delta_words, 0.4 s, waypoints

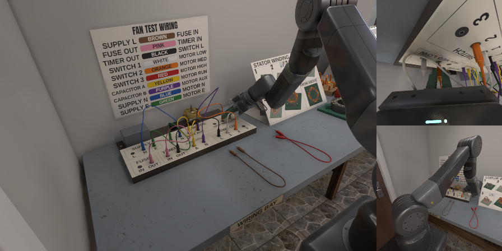R 131 451 868, -74 64 22, -29 0 -96, 10. Base. Camera 1335, -4 49 87, 100 9 0

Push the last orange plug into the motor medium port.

R left 2 down 16 near 1 tipright 1 close 10 B500500500
